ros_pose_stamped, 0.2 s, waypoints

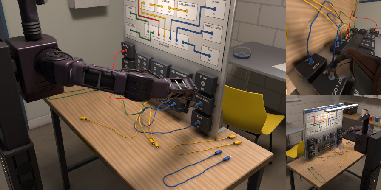R 595 -352 974, 76 -18 -63, 1 97 -26, 0, tips 17 34 104, 17 41 104, 6 37 60, -8 34 53, -18 33 48. Base. Camera -245 -1065 1568, 54 71 -45, 80 -61 0
pose: {position: {x: 0.5945, y: -0.3518, z: 0.9741}, orientation: {x: -0.050, y: 0.900, z: -0.121, w: 0.416}}
gripper: {position: 0.0000}
thumb: {thumb_x: 0.0173, thumb_y: 0.0344, thumb_z: 0.1045}
index: {index_x: 0.0168, index_y: 0.0413, index_z: 0.1041}
middle: {middle_x: 0.0057, middle_y: 0.0368, middle_z: 0.0597}
ring: {ring_x: -0.0081, ring_y: 0.0340, ring_z: 0.0531}
little: {little_x: -0.0175, little_y: 0.0327, little_z: 0.0481}
base: {forward: 0.0000, left: 0.0000, turn_left: 0.000}

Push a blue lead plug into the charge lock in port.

pose: {position: {x: 0.5946, y: -0.3517, z: 0.9738}, orientation: {x: -0.048, y: 0.897, z: -0.121, w: 0.421}}
gripper: {position: 0.0089}
thumb: {thumb_x: 0.0127, thumb_y: 0.0220, thumb_z: 0.1045}
index: {index_x: 0.0126, index_y: 0.0567, index_z: 0.1053}
middle: {middle_x: 0.0057, middle_y: 0.0368, middle_z: 0.0611}
ring: {ring_x: -0.0081, ring_y: 0.0339, ring_z: 0.0542}
little: {little_x: -0.0172, little_y: 0.0327, little_z: 0.0479}
base: {forward: -0.0002, left: 0.0000, turn_left: -0.001}
